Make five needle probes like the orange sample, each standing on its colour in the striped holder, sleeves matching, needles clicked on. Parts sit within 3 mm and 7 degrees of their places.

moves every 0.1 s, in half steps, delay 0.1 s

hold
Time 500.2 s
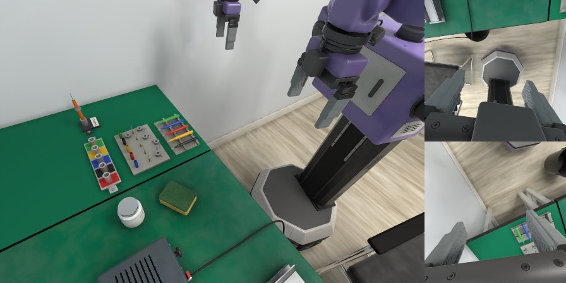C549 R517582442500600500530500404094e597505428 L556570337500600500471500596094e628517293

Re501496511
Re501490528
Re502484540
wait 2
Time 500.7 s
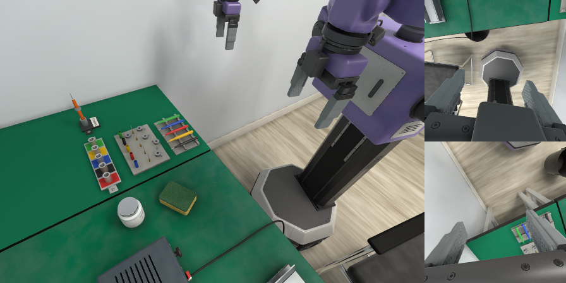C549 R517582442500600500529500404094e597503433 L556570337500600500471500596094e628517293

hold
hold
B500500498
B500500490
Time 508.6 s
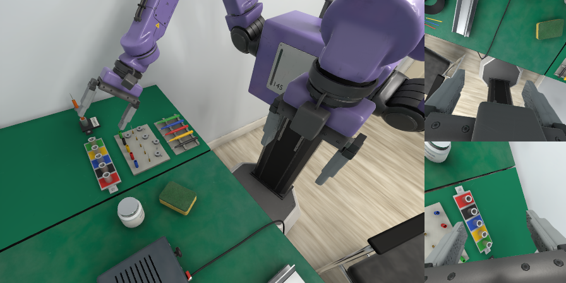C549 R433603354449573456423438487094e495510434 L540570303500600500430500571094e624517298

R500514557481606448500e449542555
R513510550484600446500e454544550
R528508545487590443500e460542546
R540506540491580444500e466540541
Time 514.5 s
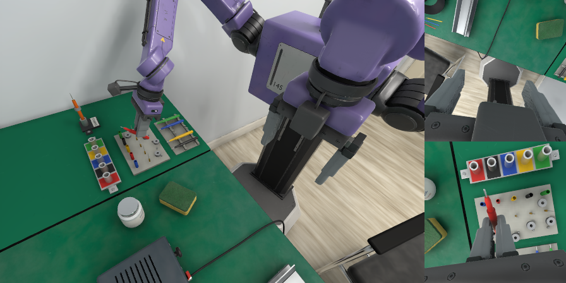C549 R450622357463590476443499582010e480525439 L540570303500600500430500571094e624517298

R429506408462498551500
R430518412462498551500
R429532422462500551500
R433540434466500548500
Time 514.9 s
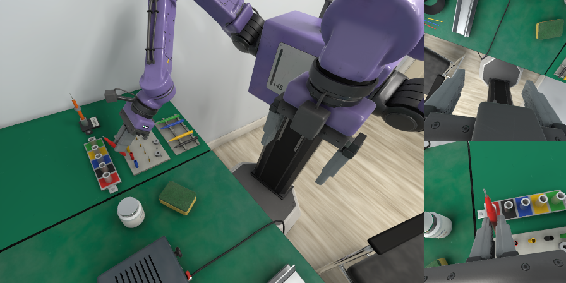C549 R440623344443572461443499582010e478527430 L540570303500600500430500571094e624517298

R446540451471500539500
R462532467479498527500
R480520483486498517500
hold
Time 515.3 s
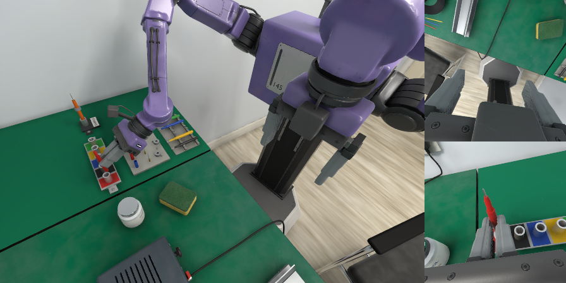C549 R431629336430551451443500582010e471541421 L540570303500600500430500571094e624517298

hold
hold
hold
R500506500
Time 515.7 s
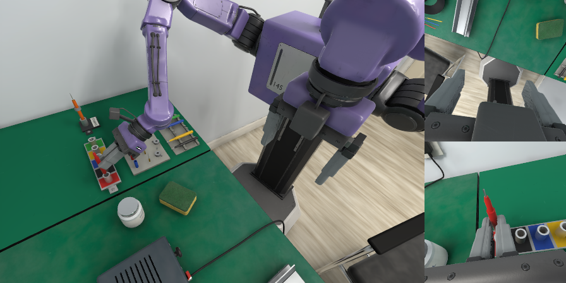C549 R431630336429550450443500582010e471542421 L540570303500600500430500571094e624517298

R500512500
R500516500
R500520500
R500520500
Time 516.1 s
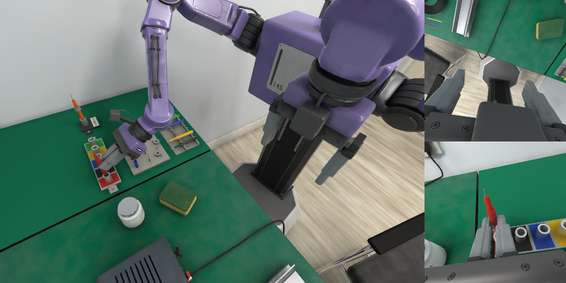C549 R431632336429550450443500582010e471543420 L540570303500600500430500571094e624517298

R502522501
R502524501e499510485
R500528500
R498528499
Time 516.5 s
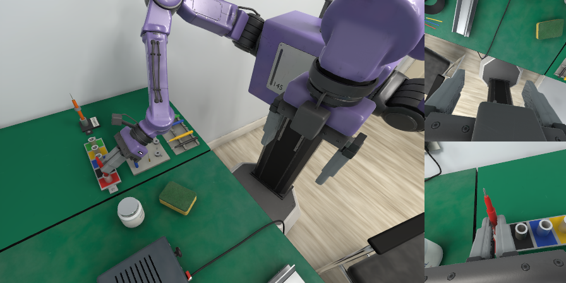C549 R431635336429550450443500582010e470545419 L540570303500600500430500571094e624517298

R499524502
R499516502
hold
hold
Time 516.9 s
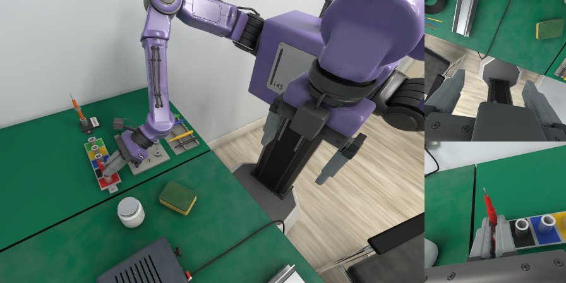C549 R431639336429550450443500582010e470547417 L540570303500600500430500571094e624517298

hold
R500502500502502501514
hold
hold
R500500500500500500500
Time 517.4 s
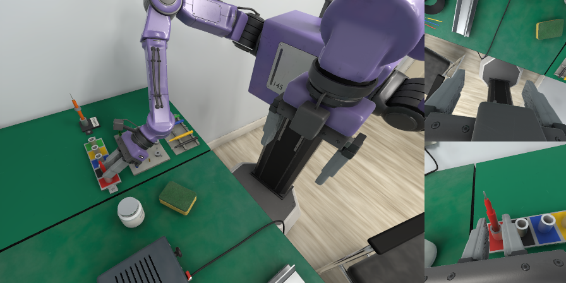C549 R431639336429550451443500582024e470547416 L540570303500600500430500571094e624517298

R502498501501500498500
R510492508504500493500
R522486516509500484500
R543478531520500471500
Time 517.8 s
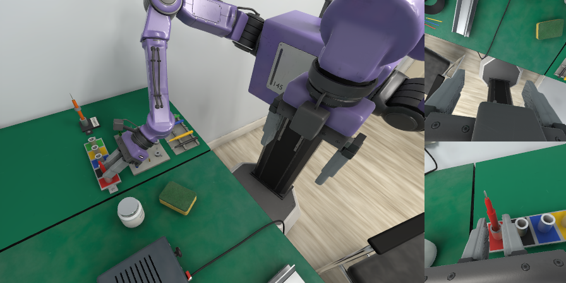C549 R432639337430552452443500582024e470545418 L540570303500600500430500571094e624517298

R561474545531500457500
R580478558538500447500
R591490563540500442500
R596502567541500440500
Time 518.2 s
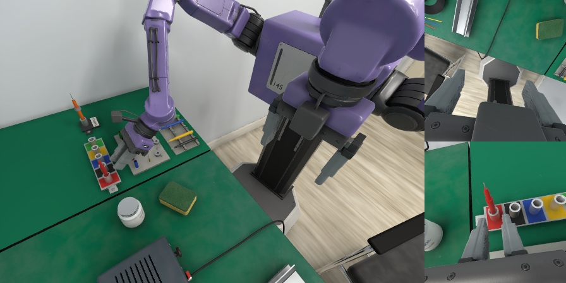C549 R441635344444574462443499582024e475533424 L540570303500600500430500571094e624517298

R596510567541500440500
R597514569541500438500
R598516568541498438500
R600518568542498436500
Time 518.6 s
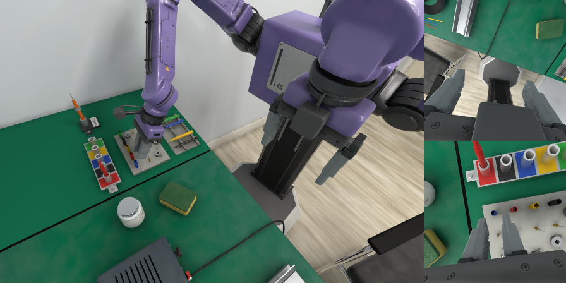C549 R457637355472594482443499582024e477528427 L540570303500600500430500571094e624517298

R601518571544498436500
R601518571544500436500
R599516570544500436500
R597516569541500438500e482536486
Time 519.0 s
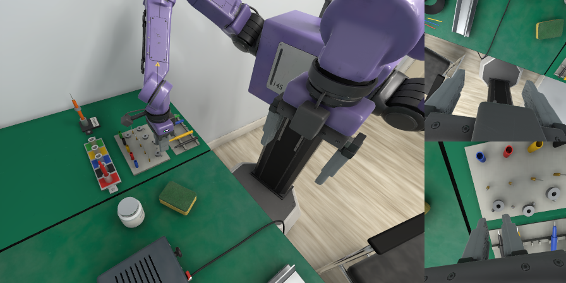C549 R472640367506600505443499582024e474534429 L540570303500600500430500571094e624517298

R590514565540500442500
R575512554533500452500
R555508539524500464500
R531506523
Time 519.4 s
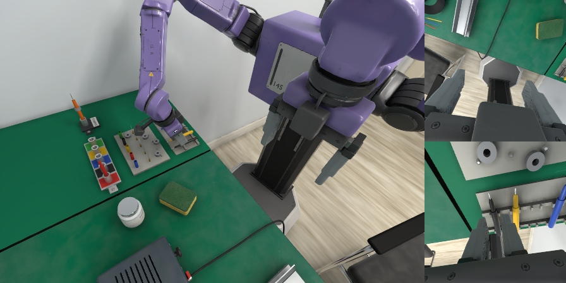C549 R486642377535590525442500582024e471539426 L540570303500600500430500571094e624517298

hold
hold
hold
hold
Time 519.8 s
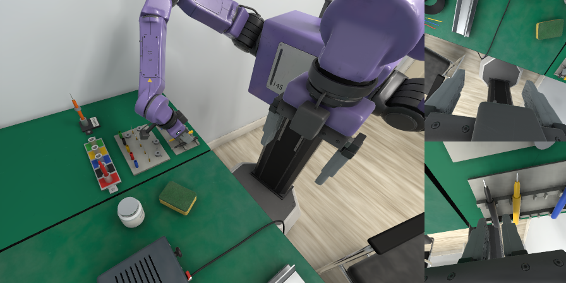C549 R489643379541587529442500582024e471540426 L540570303500600500430500571094e624517298

R502506501
R502514501
R502524501
R500526500
R500520500
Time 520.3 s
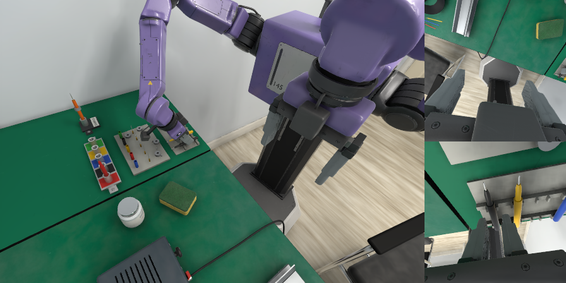C549 R489646379541587529442500582024e470542425 L540570303500600500430500571094e624517298

R500512500502500501484
hold
R500500500500500500500
hold
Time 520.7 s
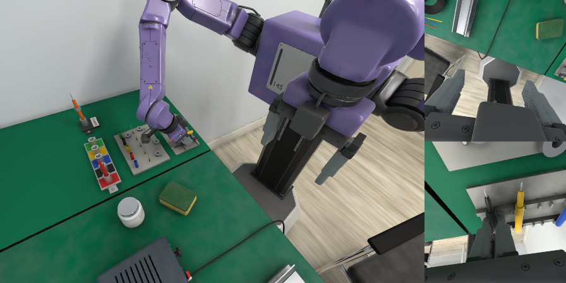C549 R489647379541587529442499582010e470543424 L540570303500600500430500571094e624517298

R500498500
R500488500500500500497
R500474500499500502500
R497448497493500508500
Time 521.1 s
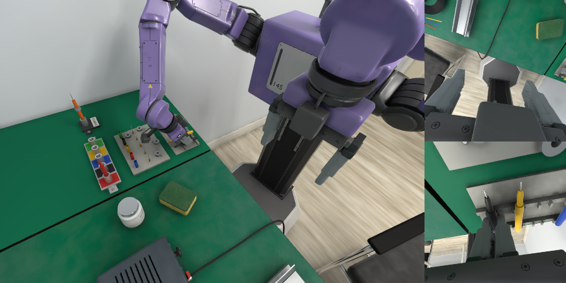C549 R489646379541587529442500582010e470542425 L540570303500600500430500571094e624517298

R491424495487500519500
R478404489477500532500
R464398482469500545500
R439416468465500550500e544434567
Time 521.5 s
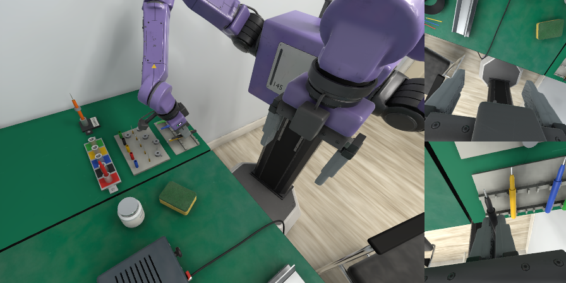C549 R486632377527595519442500582010e475532435 L540570303500600500430500571094e624517298

R416440456464500552500
R399466448464500552500
R392478444464500552500
R390486445464500552500
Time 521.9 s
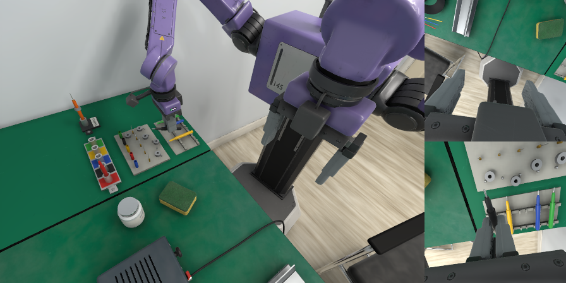C549 R474624371502600501443500582010e479526441 L540570303500600500430500571094e624517298

R391488446464500552500
R393490446464500552500
R393492446464500552500
R395494447464500552500
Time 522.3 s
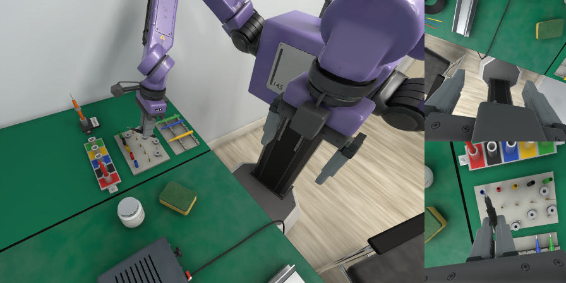C549 R454622361470593479443500582010e481523440 L540570303500600500430500571094e624517298

R397498448464500552500
R401506449464500552500
R403518448464500552500
R412532448464500552500
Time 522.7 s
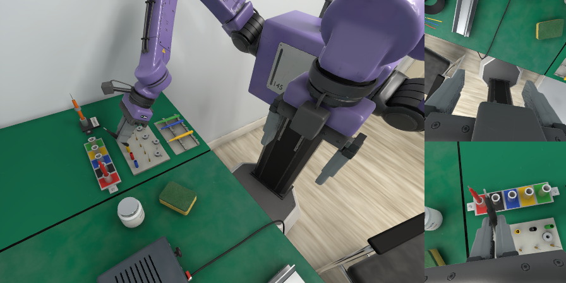C549 R437623352445575463443499582010e478527435 L540570303500600500430500571094e624517298

R421540451466500548500
R441538462471498539500
R461532472478498529500
hold
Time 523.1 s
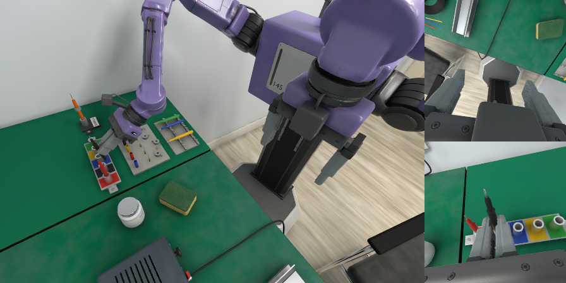C549 R427628346432556453443499582010e471537432 L540570303500600500430500571094e624517298

hold
hold
hold
hold
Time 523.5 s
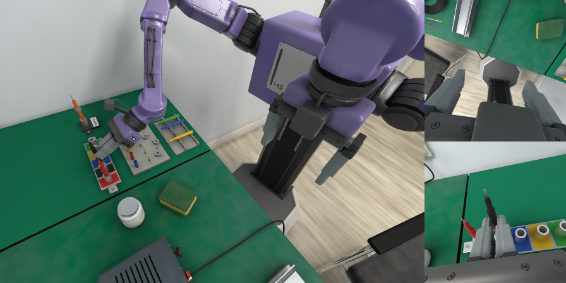C549 R425630345429550451443500582010e469542431 L540570303500600500430500571094e624517298

R498506499
R500512500
R500518500
R500520500
R500520500
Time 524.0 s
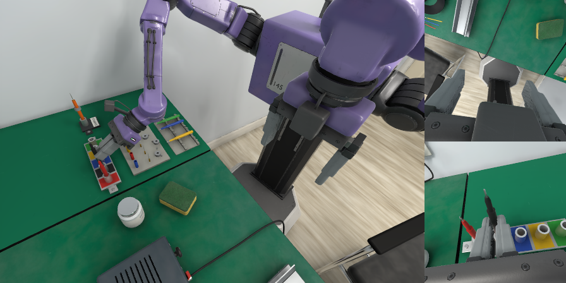C549 R425632345429550451443500582010e469544430 L540570303500600500430500571094e624517298

R500522500
R502524501
R500530500
R500528500
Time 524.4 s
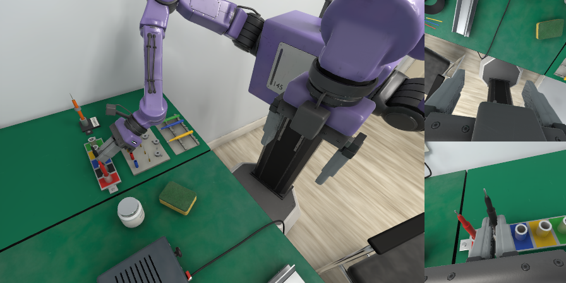C549 R425635345429550451443500582010e468547429 L540570303500600500430500571094e624517298

R500524500
R500516500
hold
hold
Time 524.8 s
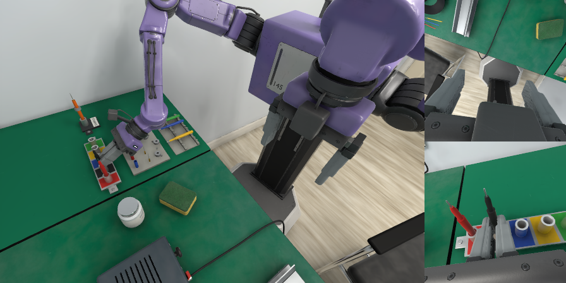C549 R425639345429550451443500582010e467549427 L540570303500600500430500571094e624517298

hold
R500500500500500500514
hold
hold
